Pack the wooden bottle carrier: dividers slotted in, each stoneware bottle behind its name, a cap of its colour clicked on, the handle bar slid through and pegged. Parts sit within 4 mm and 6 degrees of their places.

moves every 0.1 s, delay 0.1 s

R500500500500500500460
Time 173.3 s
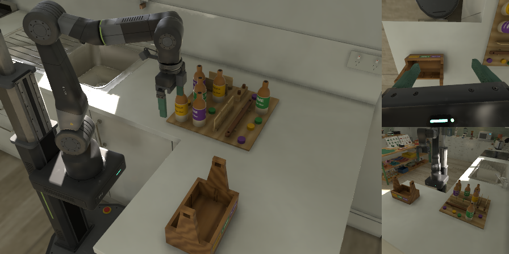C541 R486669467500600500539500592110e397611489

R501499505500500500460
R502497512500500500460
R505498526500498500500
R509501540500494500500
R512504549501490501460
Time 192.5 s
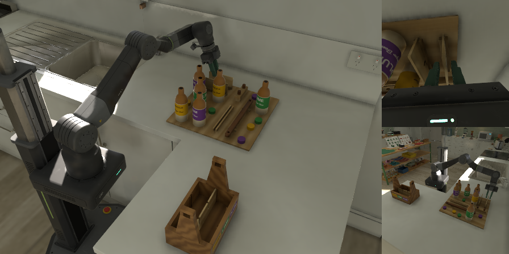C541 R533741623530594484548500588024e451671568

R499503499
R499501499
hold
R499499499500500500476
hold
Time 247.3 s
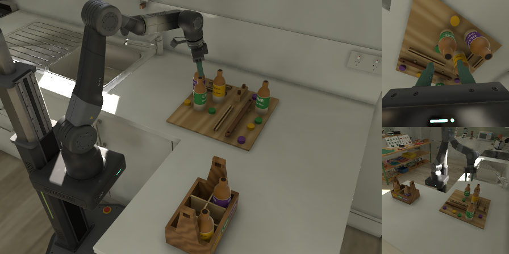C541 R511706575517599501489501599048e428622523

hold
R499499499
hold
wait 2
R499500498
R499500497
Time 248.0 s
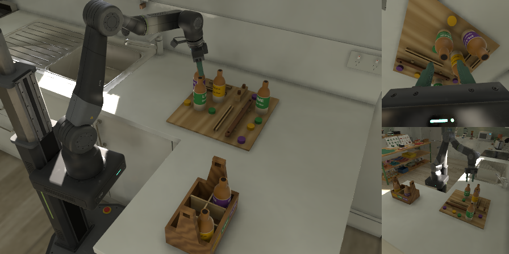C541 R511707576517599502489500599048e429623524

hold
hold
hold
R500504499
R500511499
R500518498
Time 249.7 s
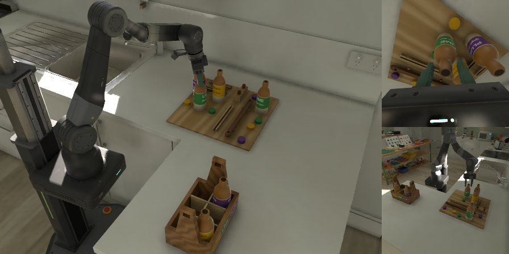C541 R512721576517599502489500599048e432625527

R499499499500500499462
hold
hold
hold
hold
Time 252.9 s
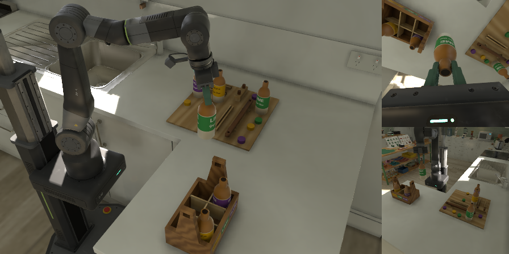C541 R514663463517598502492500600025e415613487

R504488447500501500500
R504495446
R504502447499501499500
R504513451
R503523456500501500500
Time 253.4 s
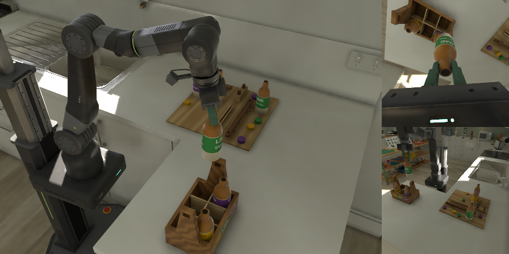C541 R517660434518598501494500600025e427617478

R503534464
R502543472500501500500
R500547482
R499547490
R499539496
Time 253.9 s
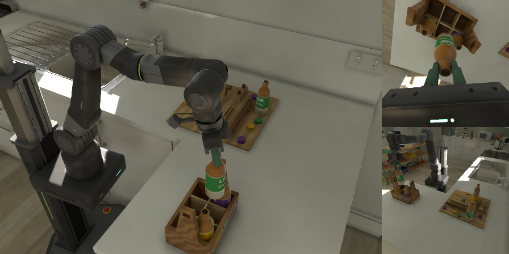C541 R519680415518598501495500600025e434620470

R499530499
R499522501
R499515501
R499506501
hold
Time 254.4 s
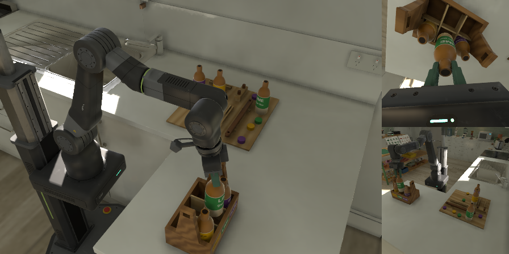C541 R519697413518598501495500600025e436622468

hold
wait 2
R499497502
R499497503
hold
hold
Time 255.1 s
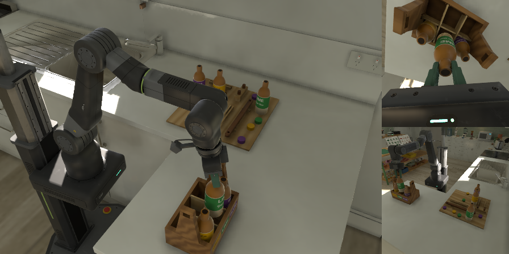C541 R519698414517598501495500600025e436622468

hold
R499503501
R498509501
R498513501499500500500
R499515501
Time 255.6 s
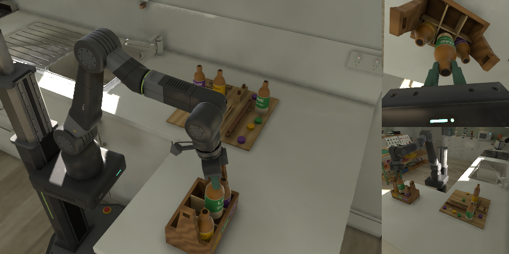C541 R519700414518598501495500600025e436622468

R499520501
R499526500
R499528500
R498526501
R498518501
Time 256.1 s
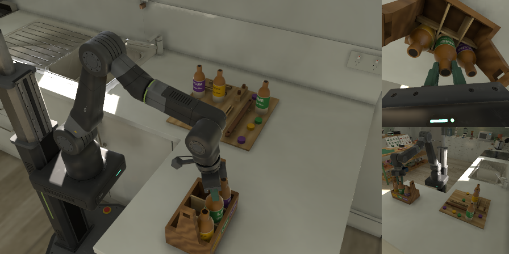C541 R519714414518598500495501600025e439624467

R498510501
R499504501
hold
hold
R499500501500500500515
hold
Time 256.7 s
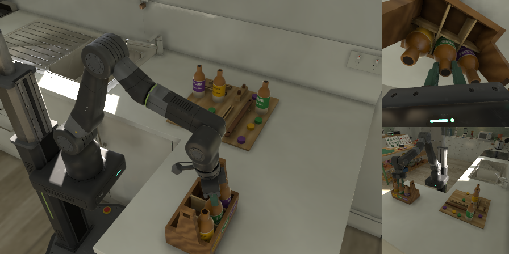C541 R519720414517599500495500600025e441625466

R499499501
hold
hold
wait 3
R499491500
R499481501
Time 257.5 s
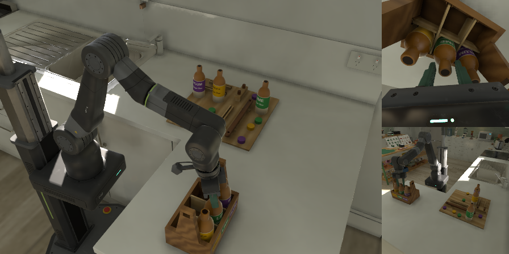C541 R519720414517599500495500600040e441625466

R499468505
R499460511500500500508
R499460524
R499467537500500501500
R498475547
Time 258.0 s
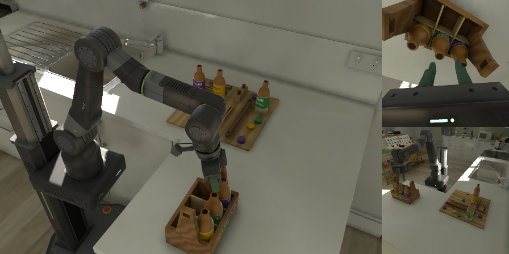C541 R519705417517598500495501600040e435621471

R498482551500500501500
R498487552500500502500
R498491553
R497494554501500502500
R495496554501500502500
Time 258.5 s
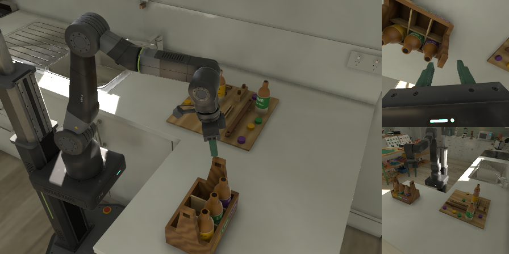C541 R519694444515599500495501600048e426616482

R495499553500500503500
R494501553
R493504553501499502500
R492505552501499502500
R493507552501500502500
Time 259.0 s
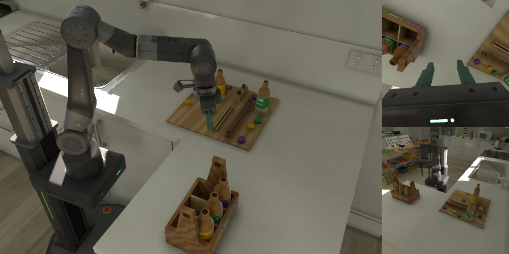C541 R516694476510599500495501600048e421614490

R494507553501500502500
R495506553
R496506552
R496505552
R496504553500499501500
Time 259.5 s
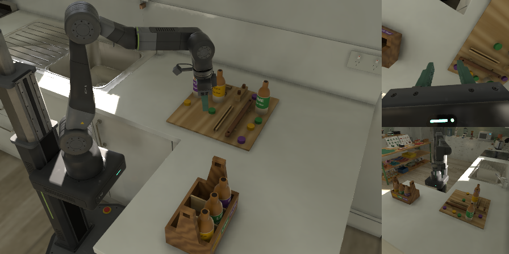C541 R514697503508600500495501600048e420614497

R497504553
R497504553
R497504553501500501500
R497503552
R498504552501500501500
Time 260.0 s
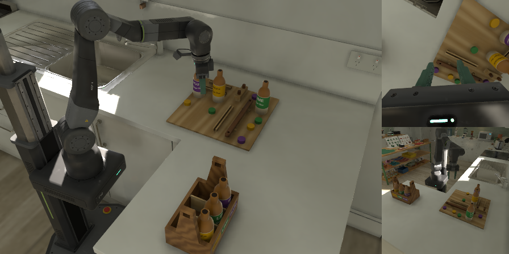C541 R512700535506600499494501600048e425617506

R497504552501499501500
R497504552501499502500
R497503552
R497504552501500502500
R497504552500500502500
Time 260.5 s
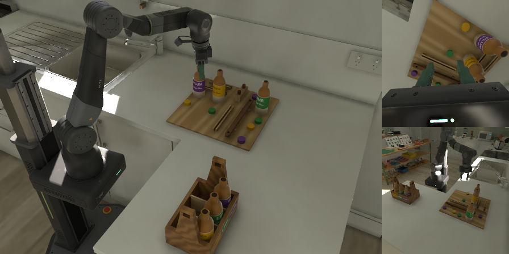C541 R511702565504600500494501600048e431622520

R498504552
R498505551501500501500
R497506545
R498506538
R498505526
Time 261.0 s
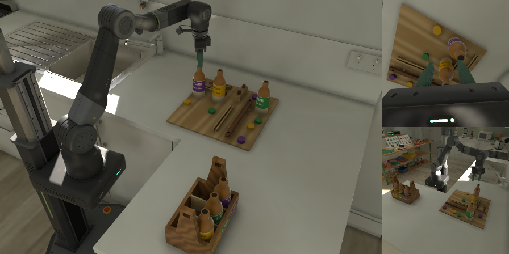C541 R511705593501600499494501600048e438632537

R499504514
R499502505
hold
hold
R500499499
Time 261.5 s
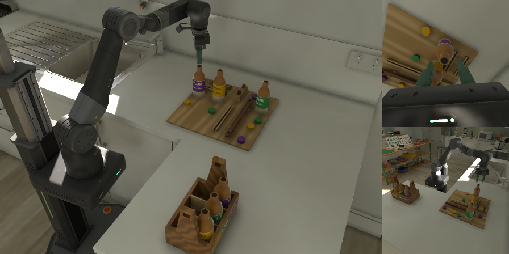C541 R510708601501600500494500600048e439636542

R500500499
R500505499500500501500
R500510499
R500517499
R499522499
R499521499500499500500
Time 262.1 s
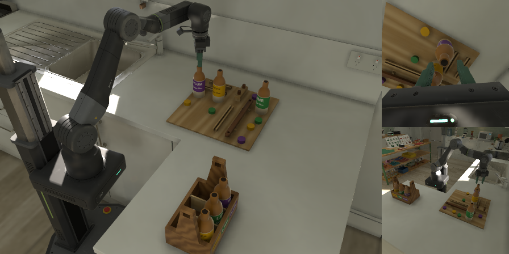C541 R511711601500600500494500600048e440637543

R500516499
R500511499
R499508499
hold
hold
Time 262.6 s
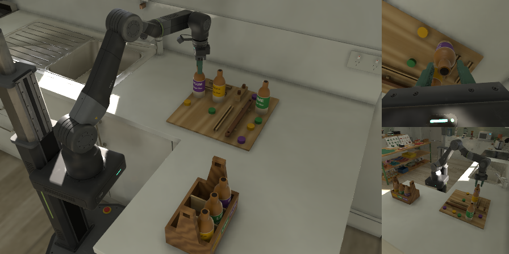C541 R511721601500600500493500600048e441639544

R499499499500500500460
R499499499500500500460
R500499499500500500460
R500499499500500500463
hold
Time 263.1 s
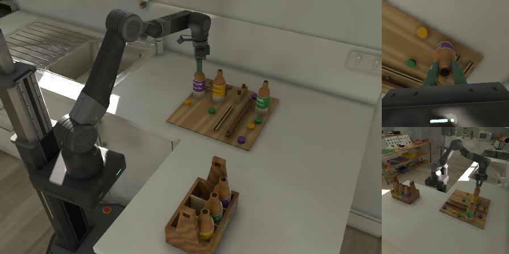C541 R511721601500600500493500600025e441639544

hold
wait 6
R499500498
hold
hold
hold
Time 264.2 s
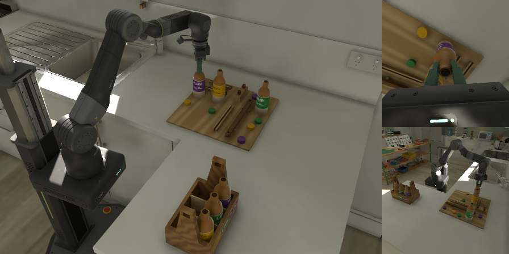C541 R511721601500600500493500600025e441638544

R500494495
R500488489
R500481474
R499477460
R498477451
R498481449
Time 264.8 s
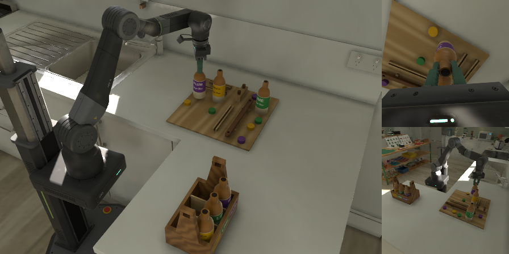C541 R511715590500600500493500600025e439633537

R498483448
R497483447
R496484447
R495484447500501500500
R494485447
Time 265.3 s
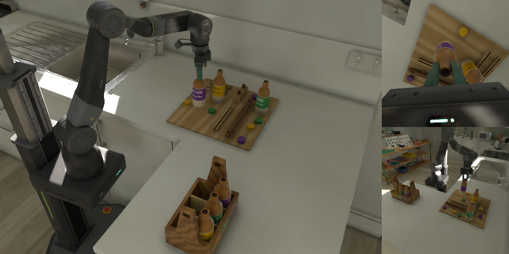C541 R509707562500600500493500600025e431622519

R494485447
R493486447
R492486447
R491487447
R490487447
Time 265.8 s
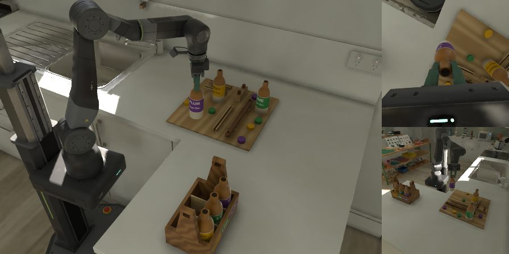C541 R506700533500600500494500600025e422616504

R489487447
R488488447
R488489447
R488489447
R489490446
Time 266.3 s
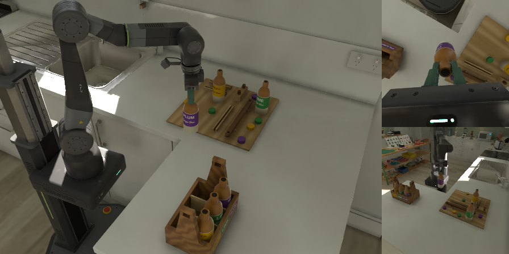C541 R500694504499600500494500600025e411612494

R489491446
R491491446
R492492446
R495493446
R498495446
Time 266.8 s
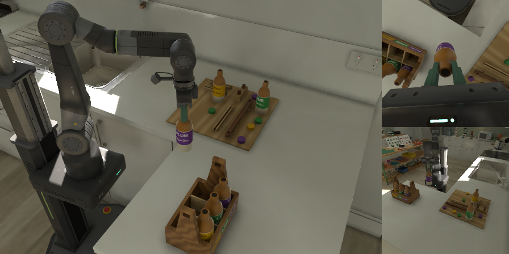C541 R495691475499600500493500600025e406612489

R505498446
R513501448
R522506453500501500500
R529509460
R530511471
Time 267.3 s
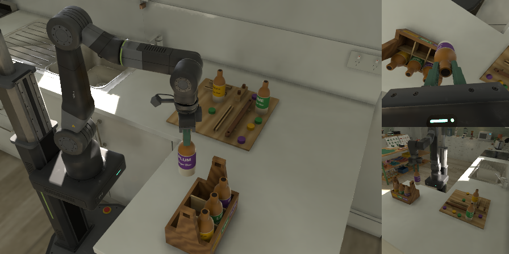C541 R498691449500600500494500600025e417614484

R526512481499500500500
R517510490
R509507496
hold
R500499500
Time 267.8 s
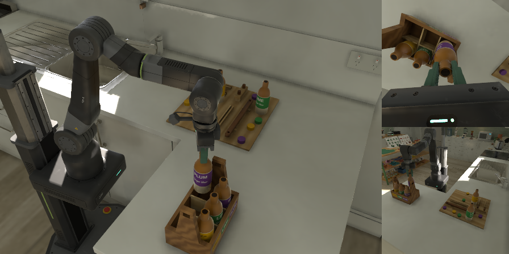C541 R511698436499600500494500600025e431618478

hold
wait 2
R499498501
R499498502
hold
hold
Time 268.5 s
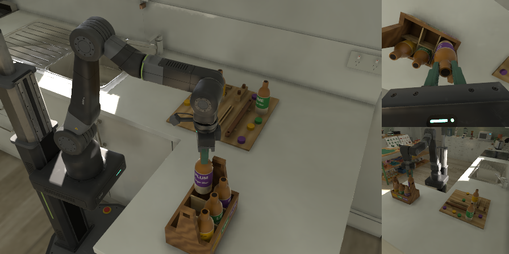C541 R511698437499600500494500600025e431618478

hold
R499503500
R498509500
R498513500
R499515500
R499521501
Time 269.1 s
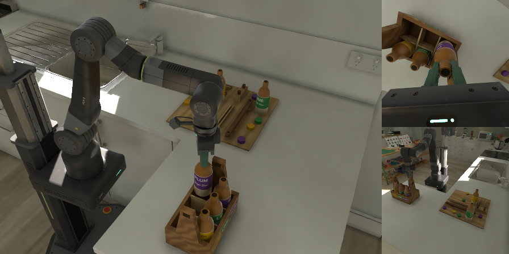C541 R511702437500600500494500600025e432618478

R499526501
R499527501
R498526500
R498519500
R499510500
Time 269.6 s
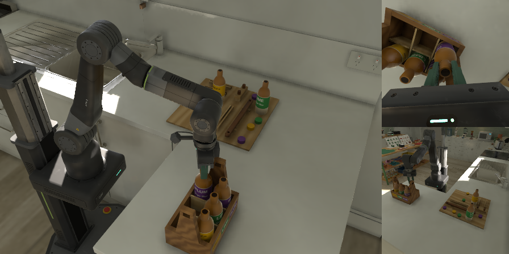C541 R511717437500600500494500600025e436620476

R499503501
hold
hold
hold
R499501500500500500515
R499500500
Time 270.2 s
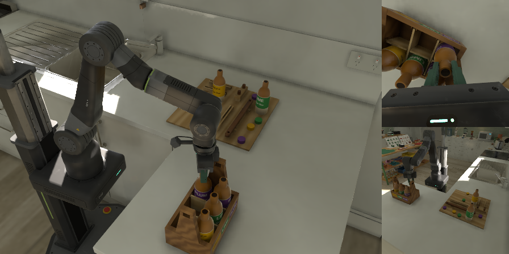C541 R511720437500600500494500600025e438621476

hold
hold
hold
hold
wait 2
R499491501
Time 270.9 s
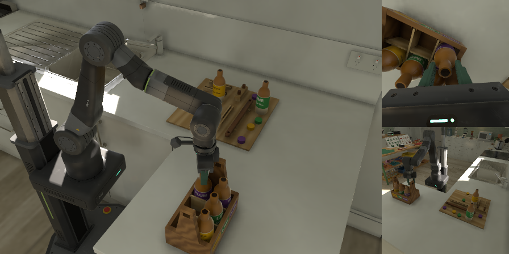C541 R511720437500600500494500600040e438621476

R498482501
R497476503
R496474507
R491473520
R486474533500500499508
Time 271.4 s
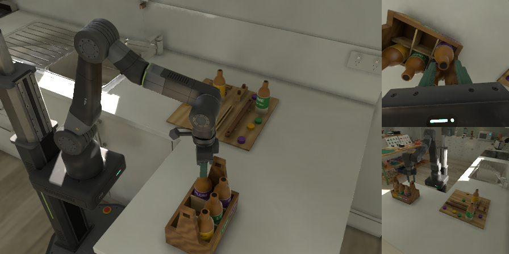C541 R510711438500600500494500600040e433619478

R485478543
R487484547501499499500
R494491550501497499500
R501497551500495499500
R509503551500493499500
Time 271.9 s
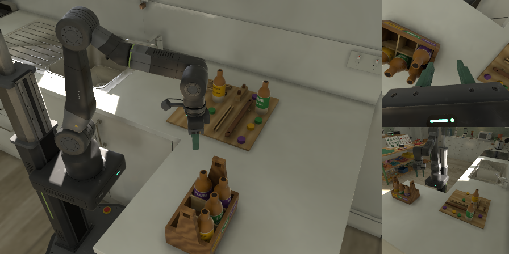C541 R504701461502600500492500600048e419614487

R515507549501491499500
R518509548501490499500
R518508548501490499500
R517507549501490500500
R516506549501489500500
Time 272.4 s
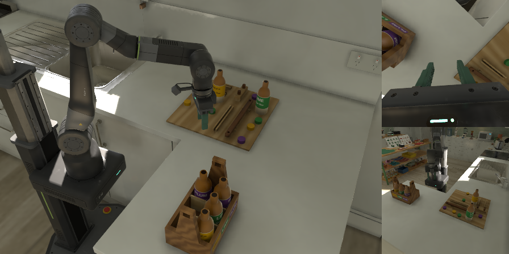C541 R512704488503600500476501597048e423615493

R515504550501489499500
R513503550501489500500
R511501550500490500500
R510501550500490500500
R509500551500489500500
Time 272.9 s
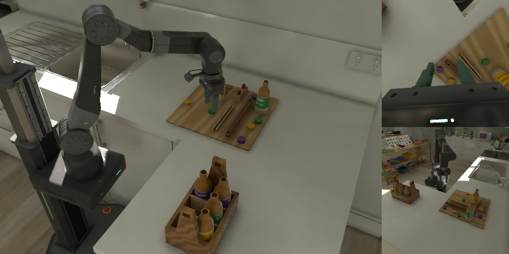C541 R521707516503600501457500590048e432619502

R509499551500490501500
R508498550500492501500
R508498550501494500500
R508498550501496500500
R507499550500498501500
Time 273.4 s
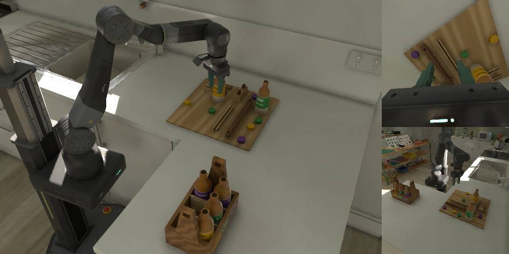C541 R526707542501600500443501582048e441625515

R507499551
R507498551
R507498550
R506499549
R505501544
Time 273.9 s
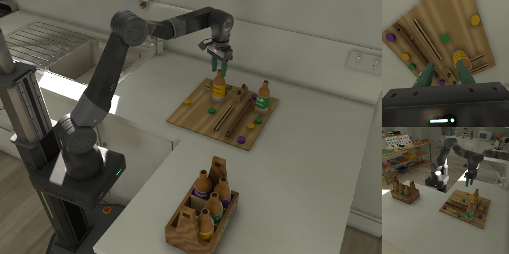C541 R531706573500600500441500581048e449636531

R504502537
R503502525
R501503514500500500500
R500502505
hold
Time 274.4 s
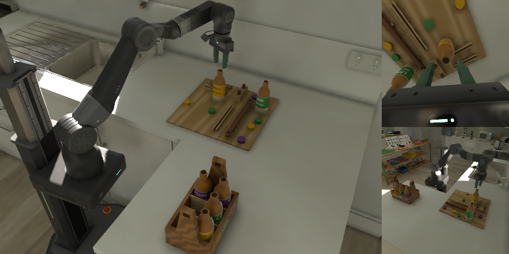C541 R534707591500600500441500581048e454646542

hold
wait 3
R499499498
hold
hold
hold
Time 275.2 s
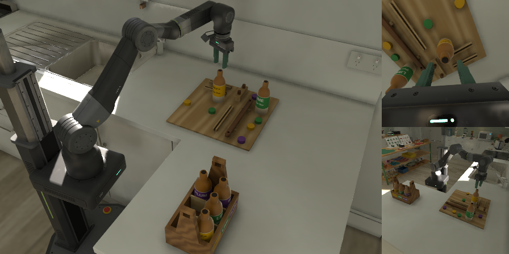C541 R534708591500600500441500581048e454647542

R499504499
R499510499
R499518499
R499522499
R499520499
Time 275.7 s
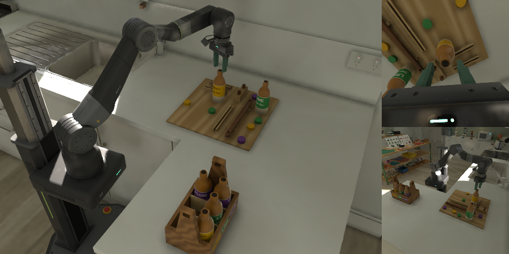C541 R534712591500600500441500581048e455647542

R499516499
R499511499
R499508499
hold
R499500500
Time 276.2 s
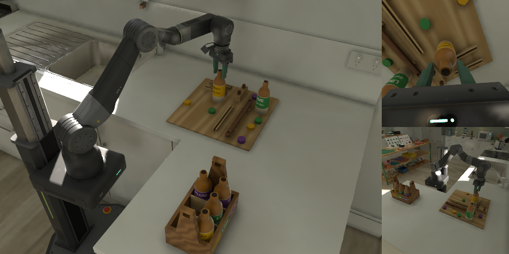C541 R534721591500600500441500581048e455648543

R499499500500500500460
R499499499500500500460
R499499499501500500460
R499498499501500500463
R499499500500500500500
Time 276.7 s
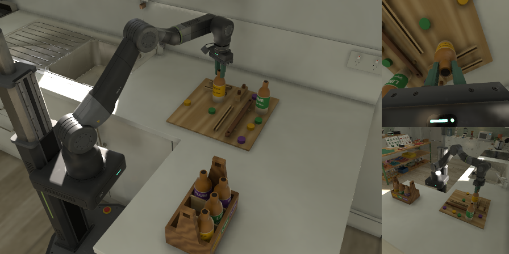C541 R534721591500600500441500581025e455648543

hold
hold
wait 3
R498492498
R497484493
R494477479
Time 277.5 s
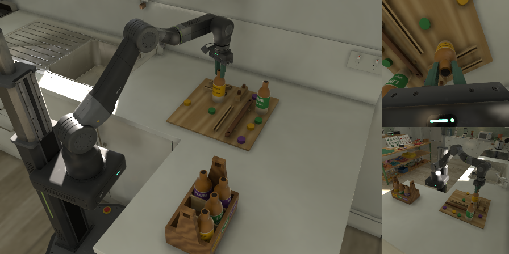C541 R534721591500600500441500581025e455648543

R489474464
R486476455
R484481452
R484486450500499500500
R484487450
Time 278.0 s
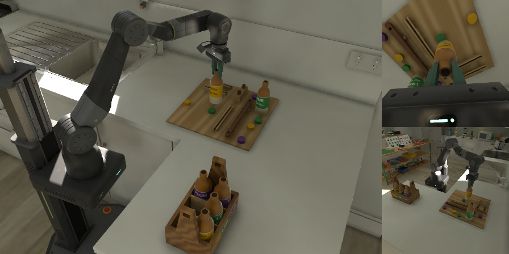C541 R529711575500600500441500581025e447634530

R484487449500498500500
R484487449499498500500
R484488449499498500500
R484489450500498500500
R483490450500498500500
